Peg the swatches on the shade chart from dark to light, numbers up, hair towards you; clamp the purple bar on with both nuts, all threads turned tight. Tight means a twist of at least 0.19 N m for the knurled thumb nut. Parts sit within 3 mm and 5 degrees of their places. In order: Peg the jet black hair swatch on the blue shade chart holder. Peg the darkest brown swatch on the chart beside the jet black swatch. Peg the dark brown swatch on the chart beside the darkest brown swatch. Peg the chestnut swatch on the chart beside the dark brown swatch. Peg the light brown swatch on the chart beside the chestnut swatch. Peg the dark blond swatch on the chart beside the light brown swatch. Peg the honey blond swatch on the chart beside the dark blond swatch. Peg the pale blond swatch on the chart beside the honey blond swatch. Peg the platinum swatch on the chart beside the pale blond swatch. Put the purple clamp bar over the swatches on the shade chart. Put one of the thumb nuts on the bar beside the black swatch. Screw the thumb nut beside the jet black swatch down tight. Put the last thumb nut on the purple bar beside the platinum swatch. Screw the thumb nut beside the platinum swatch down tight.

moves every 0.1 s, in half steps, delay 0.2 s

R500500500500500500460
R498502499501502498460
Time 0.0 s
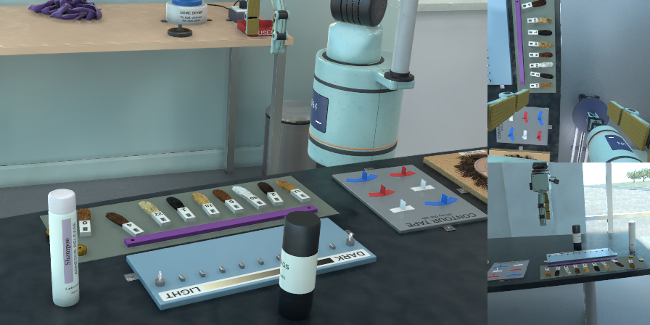C523 R516624739500600500468500595176e564464816

R495504496499506496460
R484510492499510491460
R474516489500516487460
R462524481499526478460
R455530477498532474460
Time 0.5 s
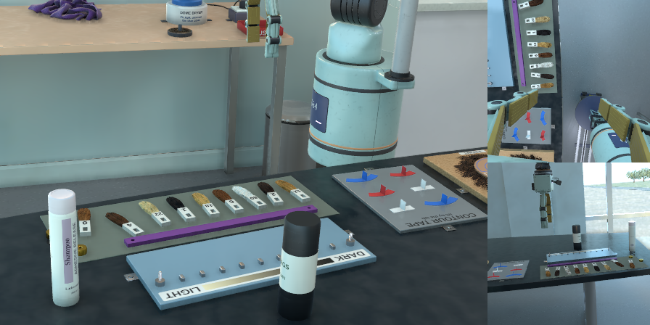C523 R514626738504600500474502596138e562465814

R444534473496538469460
R439538467494542466460
R434538465492544466460
R434538465491546465462
R431538466488548466500
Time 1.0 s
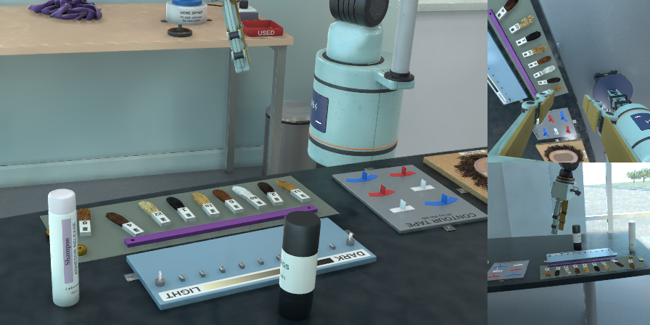C523 R500634731529595492507506600065e540475803

R429538466486546468500
R428536463483546469500
R426536463482548471500
R427534465482548473500
R429532468481548475500
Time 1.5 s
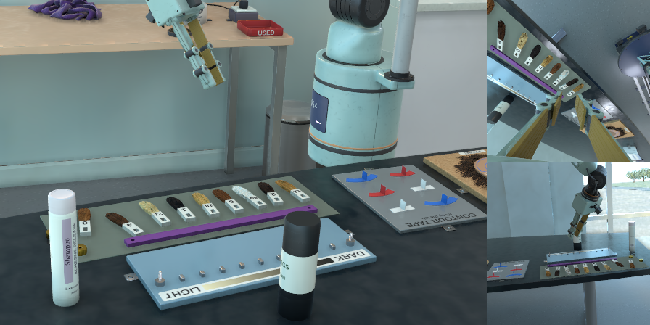C523 R482644721549581467549506587035e511491799

R432530471480544478500
R439528475481540481500
R446524480484534486500
R453520484487530489500
R463514485488526492500
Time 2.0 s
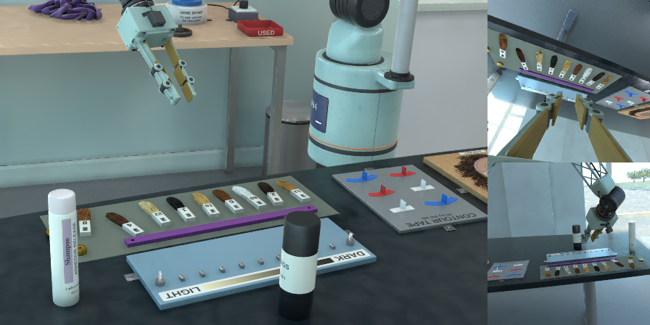C523 R464652713547563438578502562035e490506802

R472512489490522492500
R479510493493516496500
R489506496496510499500
R495502496
R498500499500502500500
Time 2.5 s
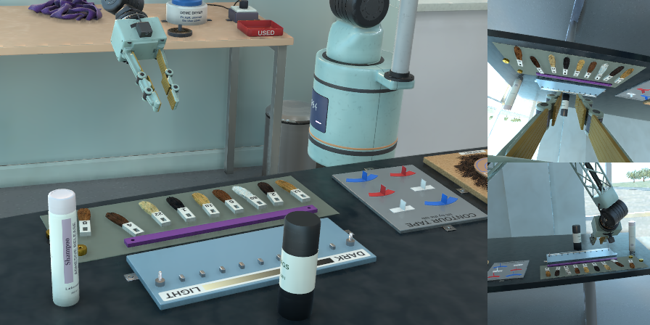C523 R455656711539554426588500547035e482513804

R500500500
hold
hold
R502506494
R506514483
R515528463
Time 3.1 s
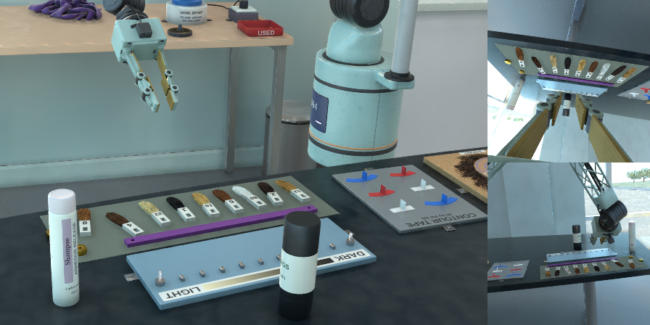C523 R455656710538554425589500545035e482513804

R522544442498502499500
R527556427
R530564417
R533566414
R532568412499504502500
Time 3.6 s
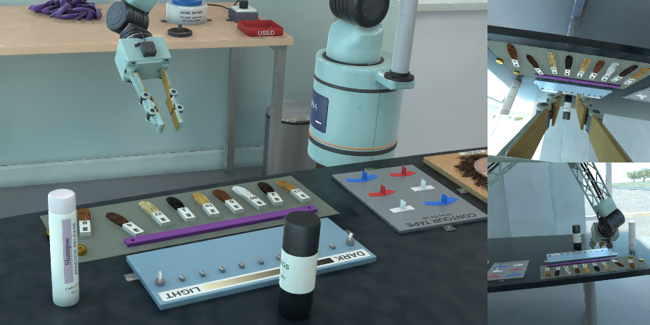C523 R460666697539553425589499545035e481520795

R531566413
R530568417
R525566430497504501500
R519562449
R510548470
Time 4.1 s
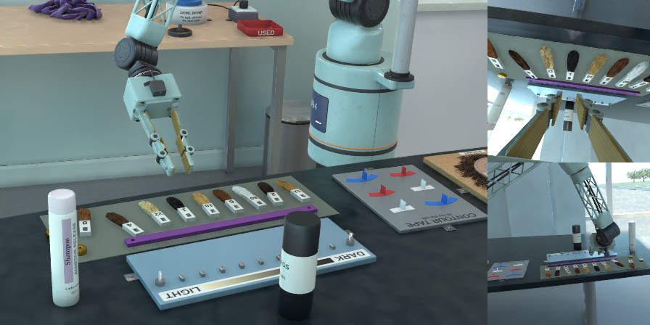C523 R468684674539553425589499545035e481535775

R504534489
R501518498500504500500
hold
R500500500
hold
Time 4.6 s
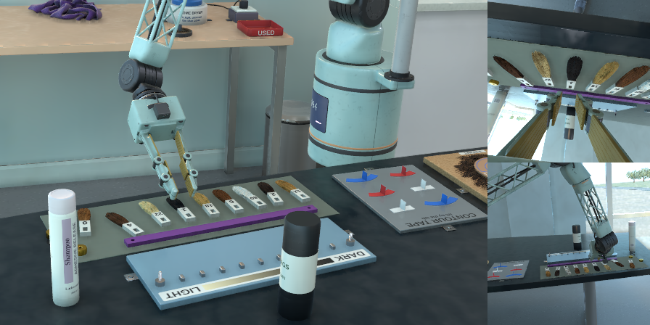C523 R470694668537553423590500543035e480545768

hold
R502506501
R502518501500498500500
R501532498
R501540498
R502538501
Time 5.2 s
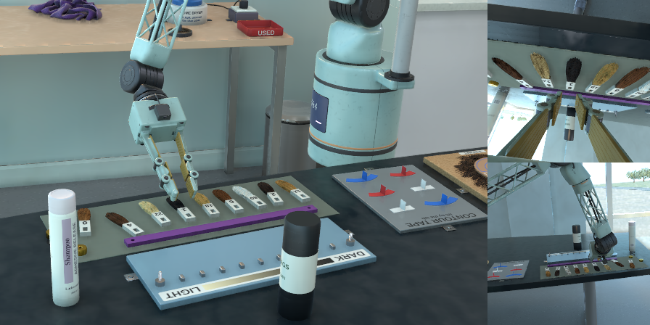C523 R470696669537553424590500543035e480546767

R500528500499500502500
R498516499
R500512500
hold
R502508501
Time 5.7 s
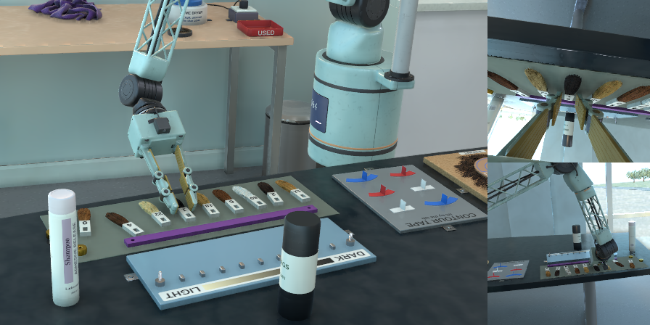C523 R470704668538553424590500544035e478553765

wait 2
R502504501
R502500501502500501490
R502500501502500501490
R500500500500500500490
R500500500500500500497
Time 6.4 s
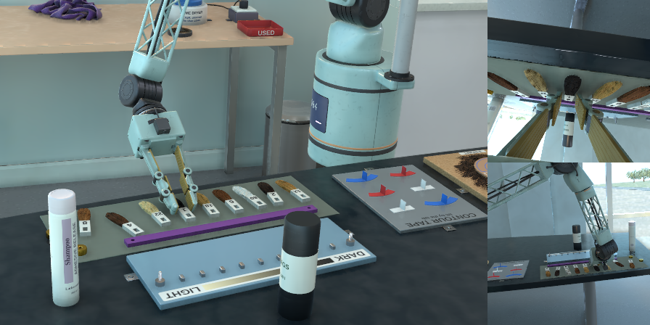C523 R470704668538553424590500544032e478553765

hold
hold
hold
R500488500
R502472501
